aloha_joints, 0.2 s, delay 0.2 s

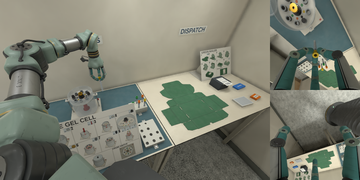R joints 6 115 19 106 -107 133 65, 308 -460 1345, 0 0 -100, 0 100 0, 142, tips 0 -82 147, 71 41 147, -71 41 147. L joints 114 68 -118 72 -113 106 12, 479 567 1139, 0 0 -100, 72 69 1, 12, tips 0 15 146, 11 -6 146, -12 -7 146. Torso joints 505. Base. Head 33 40. Camera 96 46 1549, 64 41 -65, 54 -84 0
[1.990, 1.180, -2.058, 1.248, -1.979, 1.844, 0.204, 0.08, 0.000, 0.015, 0.146, 0.011, -0.006, 0.146, -0.012, -0.007, 0.146, 0.103, 2.008, 0.336, 1.854, -1.860, 2.316, 1.132, 1.00, 0.000, -0.082, 0.147, 0.071, 0.041, 0.147, -0.071, 0.041, 0.147, 0.505, 0.000, 0.000, 0.000, 0.572, 0.701]

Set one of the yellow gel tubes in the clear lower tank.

[2.107, 1.241, -2.126, 1.017, -2.066, 1.979, -0.045, 0.00, 0.000, 0.005, 0.142, 0.000, 0.002, 0.139, -0.001, 0.000, 0.139, 0.100, 2.009, 0.337, 1.853, -1.859, 2.315, 1.133, 1.00, 0.000, -0.082, 0.147, 0.071, 0.041, 0.147, -0.071, 0.041, 0.147, 0.505, 0.000, 0.000, 0.000, 0.571, 0.700]
